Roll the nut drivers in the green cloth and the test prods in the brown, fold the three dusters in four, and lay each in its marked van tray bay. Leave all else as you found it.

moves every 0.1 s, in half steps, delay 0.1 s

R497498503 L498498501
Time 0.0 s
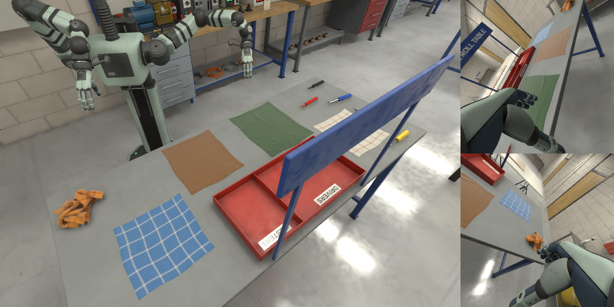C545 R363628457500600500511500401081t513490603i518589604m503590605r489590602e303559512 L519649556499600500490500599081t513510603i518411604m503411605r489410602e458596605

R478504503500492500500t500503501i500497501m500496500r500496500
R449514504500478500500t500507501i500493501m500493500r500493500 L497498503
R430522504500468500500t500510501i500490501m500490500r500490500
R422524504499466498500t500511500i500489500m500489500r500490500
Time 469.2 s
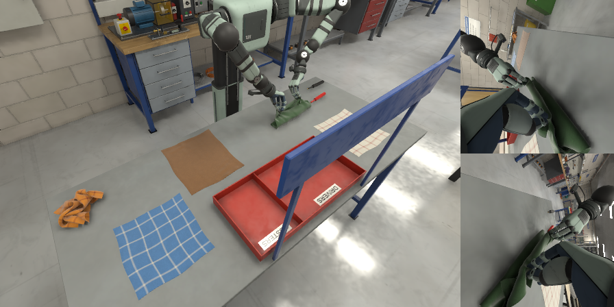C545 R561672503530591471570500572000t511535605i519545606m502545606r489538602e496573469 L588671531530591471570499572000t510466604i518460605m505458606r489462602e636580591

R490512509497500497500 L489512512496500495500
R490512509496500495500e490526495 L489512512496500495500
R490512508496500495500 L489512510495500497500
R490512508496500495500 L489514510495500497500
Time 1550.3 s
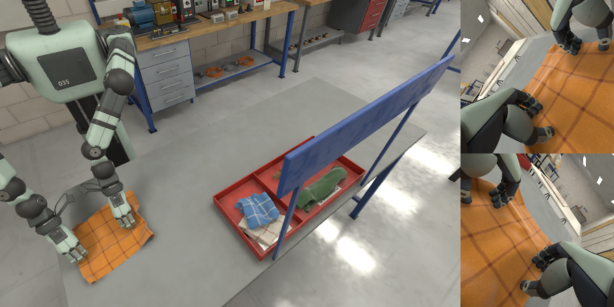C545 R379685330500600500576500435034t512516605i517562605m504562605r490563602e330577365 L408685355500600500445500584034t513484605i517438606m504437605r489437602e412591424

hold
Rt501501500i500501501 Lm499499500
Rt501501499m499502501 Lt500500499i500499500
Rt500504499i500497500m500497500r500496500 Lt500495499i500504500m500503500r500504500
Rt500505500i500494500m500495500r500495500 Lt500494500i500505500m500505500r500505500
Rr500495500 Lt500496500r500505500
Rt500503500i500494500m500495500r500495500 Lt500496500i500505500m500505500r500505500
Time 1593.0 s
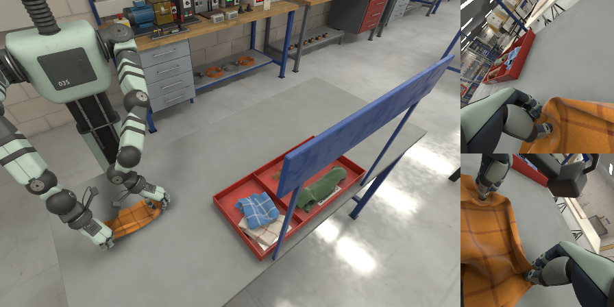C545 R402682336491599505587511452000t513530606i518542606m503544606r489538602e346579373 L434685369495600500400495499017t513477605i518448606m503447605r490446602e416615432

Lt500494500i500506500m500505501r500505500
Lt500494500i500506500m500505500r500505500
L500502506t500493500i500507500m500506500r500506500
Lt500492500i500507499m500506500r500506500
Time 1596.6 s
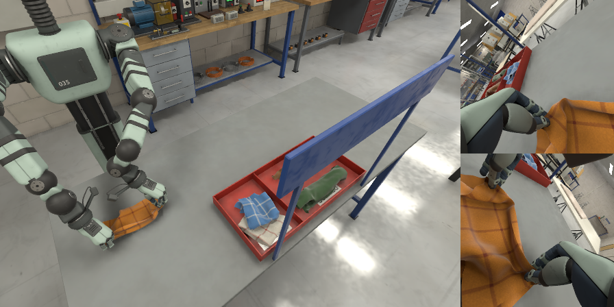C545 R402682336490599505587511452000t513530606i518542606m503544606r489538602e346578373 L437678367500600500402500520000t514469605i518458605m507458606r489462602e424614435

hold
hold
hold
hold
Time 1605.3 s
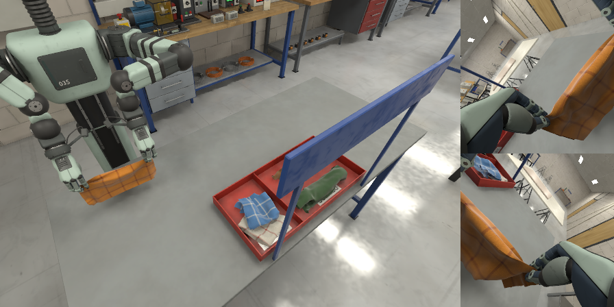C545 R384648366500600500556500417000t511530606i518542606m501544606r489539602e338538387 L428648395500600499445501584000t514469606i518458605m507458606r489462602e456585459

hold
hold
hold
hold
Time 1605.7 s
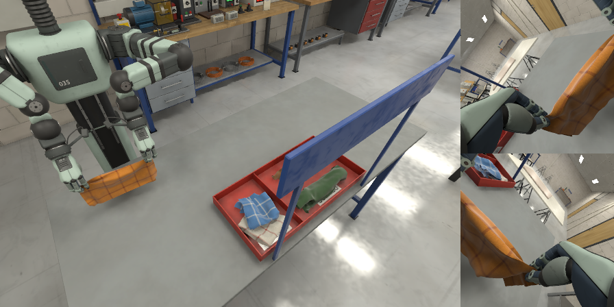C545 R384648366500600500556500417000t511530606i518542606m501544606r489539602e338538387 L428648395500600500445500584000t514469606i518458605m507458606r489462602e456585458

L496498501
L496498499
R498498501
hold
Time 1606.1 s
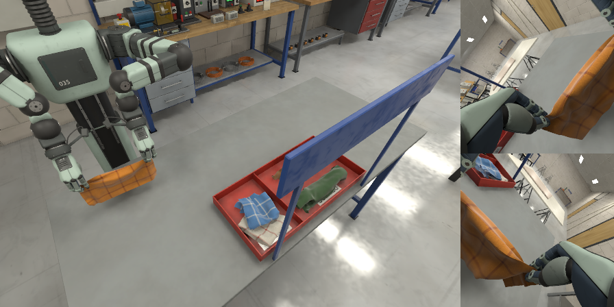C545 R384648366500600500556500417000t511530606i518542606m501544606r489539602e338538387 L427648394500600500445500584000t514469606i518458605m507458606r489462602e456585458

hold
hold
hold
hold
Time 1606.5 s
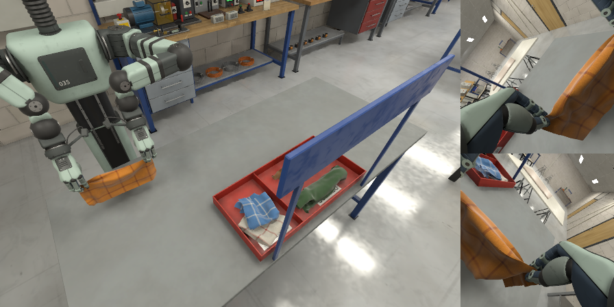C545 R384648366500600500556500417000t511530606i518542606m501544606r489539602e338538387 L427648394500600500445500584000t514469606i518458605m507458606r489462602e456585458

hold
hold
hold
hold
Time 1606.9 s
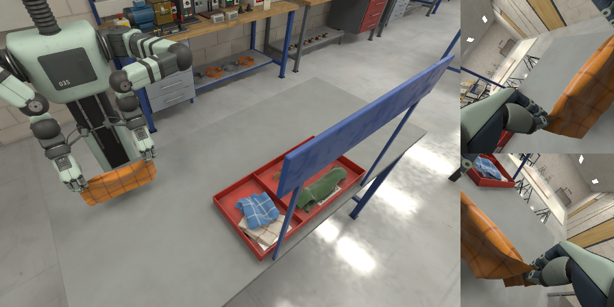C545 R384648366500600500556500417000t511530606i518542606m501544606r489539602e338538387 L427648394500600500445500584000t514469606i518458605m507458606r489462602e456585458

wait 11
R497510499503502501500 L500512500503500501500e500496500
R499522496505502503500 L502524499505500503500e501492497
R498526494506502504500 L503528497506498504500e499490496
R500526494505502503500 L503526497506498504500e498492494
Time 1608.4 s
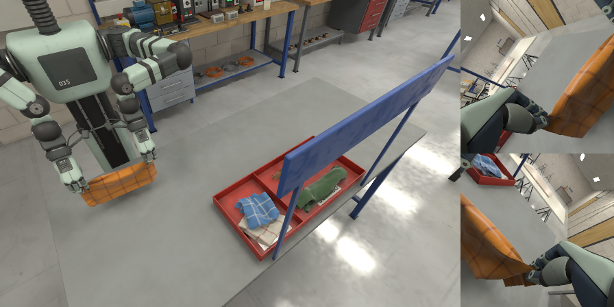C545 R384650365499600502555502417000t511530606i518542606m501544606r489539602e339540386 L428650394499600502445498584000t514469606i518458605m507458606r489462602e456584458

R502522493505502503500 L504520494505500503500e498494492
R505514490503500503500 L504514492503500501500e496494495
R505514490503500503500 L505512490503500501500e497498490
R505514490503500501500 L507514489503500503500e498500492
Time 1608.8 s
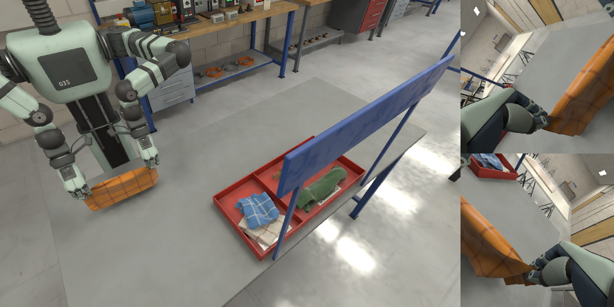C545 R385655363496600506555507416000t511530606i518542606m501543606r489539602e341545383 L429656392496600505444493583000t514469606i518458605m507458606r489462602e455582456

R508516485505500503500 L508518485506500504500
R512518479505500503500 L510518480505500503500
R512518479506500504500 L512518479505500503500
R512518479506500504500 L512518479506500504500
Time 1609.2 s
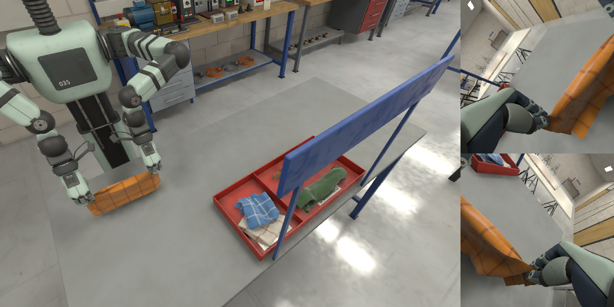C545 R387659360494599509554510417000t511530606i518542606m501543606r489539602e341548382 L431659389494599509445489583000t514469606i518458605m507458606r489462602e454582455

R511516482 L513516481
R510516484502500499500 L510516484
R510514486503500501500 L508514487503500501500
R510514484 L508514485
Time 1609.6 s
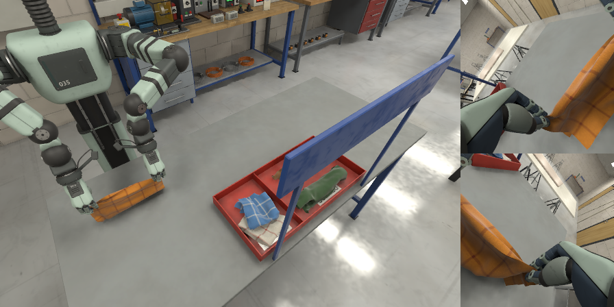C545 R390663355492599512554515417000t511530606i518542606m501543606r489539602e343554379 L434664384492599512445485582000t514469606i518458605m507458606r489462602e452585452

R508514485 L510514484
R510516484502500499500 L510514484500500500500
R510516484503500501500 L508516487503500501500
R508516485 L508516485
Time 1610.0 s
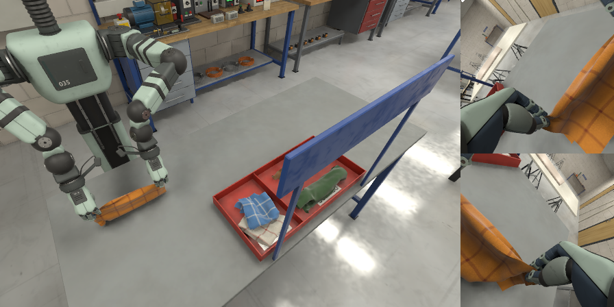C545 R393667351491599514554516417000t511530606i518542606m501543606r489539602e345558378 L437667381491599513445484582000t514469606i518458605m507458606r489462602e450587450

R510518484501500502500 L510518484501500502500
R512520484503500501500 L511520482501500502500
R511520482503500501500 L511522482503500501500
R509522482503500501500 L511522482503500501500
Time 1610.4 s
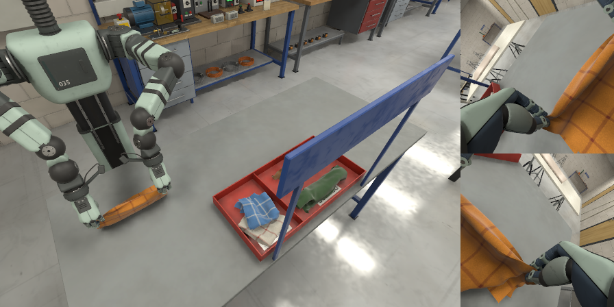C545 R395671348490598515554518418000t511530606i518542606m501543606r489539602e346562378 L439671377490598515445482582000t514469606i518458605m507458606r489462602e449589448

R509522482503500501500 L510522484503500501500
R511522482 L512520484
R511522482503500501500 L511522482503500501500
R511522482 L511522482
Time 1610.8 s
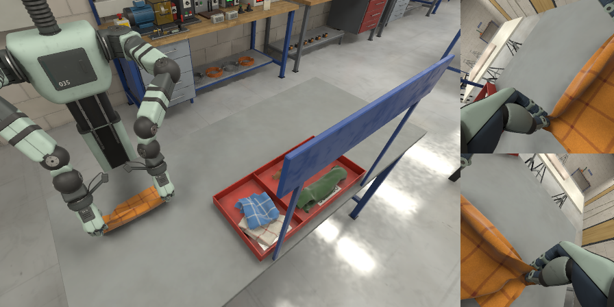C545 R398677343489598517554520418000t511530606i518542606m501543606r489539602e349571377 L442677372488598517445479581000t514469606i518458605m507458606r489462602e444593443

R511522482 L511522482
R511520482500500500500 L512520484500500500500
R512512484 L510514484
R510504486 L508506487500500500500
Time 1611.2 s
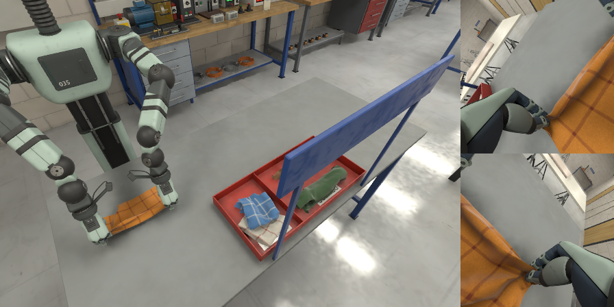C545 R400681339488598518554522418000t511530606i518542606m501543606r489539602e350577377 L445681368488598518446478581000t514469606i518458605m507458606r489462602e440596440

R508502487 L508502487
R506502487500502500500 L508500487
R504500492
R499498498500500500500 L500498500
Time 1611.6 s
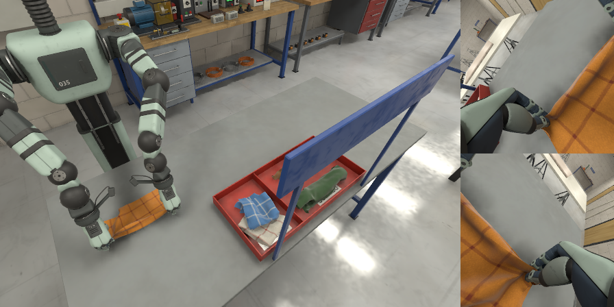C545 R403682336488598518553522418000t511530606i518542606m501543606r489539602e352581377 L447683365487598518446478581000t514469606i518458605m507458606r489462602e436597437

hold
hold
hold
hold
R498498501 L499498504
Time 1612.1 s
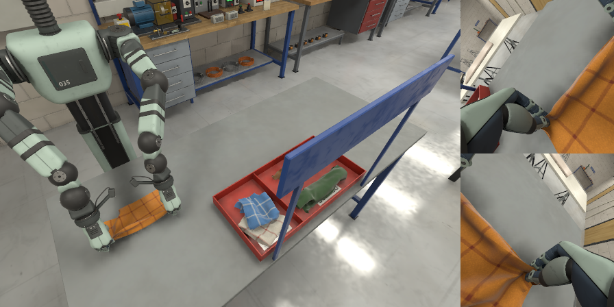C545 R403682335488598518553522418000t511530606i518542606m501543606r489539602e352581377 L447683364488598518446478581000t514469606i518458605m507458606r489462602e435597437

hold
R498500501 L499498504
hold
R499498503
hold
Rt505531486i498484493m503493496r500502500 Lt502471486i498515492m497507495r500498501
Rt503514494i500498498m502502498r500506500 Lt501487494i499502498m497498498r500493500
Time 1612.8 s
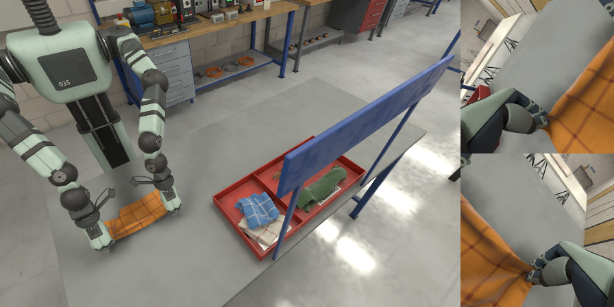C545 R403683335488598518553522418000t511530606i518542606m501543606r489539602e352582377 L447683365488598518446478581000t514469606i518458605m507458606r489462602e436597437

Rt501494498i500514500m500515500r499519501 Lt499506499i500488501m498486500r498479502
Rt501485499i500519500m501519500r500519500 Lt499513499i499487499m500481501r499481500
Rt501482499i499518499m501516499r500514500 Lt500516500i500483499m500483501r500486500
Rt500488500i499512500m501508500r501508499 Lt500511500i500489499m500492500r501494499
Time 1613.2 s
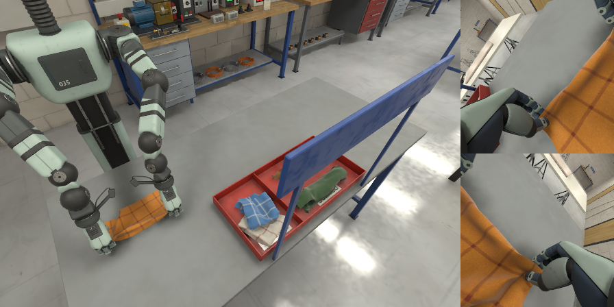C545 R403682335488598518553522418021t513523605i518556606m503559606r489556603e352582377 L447683365488598518446478581016t513475604i517448605m504444605r488444603e436597437

Rt500496500i500505500m500502500r501506500 Lt500504500i500495500m500498500
Ri500501500
Rr500502500 Li500501501
hold
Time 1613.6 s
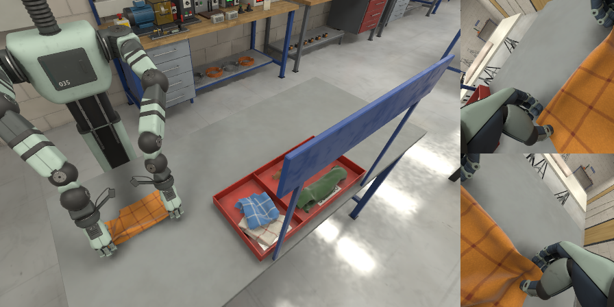C545 R403682335488598518553522418035t513515605i518563605m503563605r490563602e352582377 L447683365488598518446478581029t513482604i517440605m504440605r489440602e436597437

hold
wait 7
R500486500 L499486503
R499476498497500499500 L499474503499500498500
R501470496495500497500 L499470503497500497500
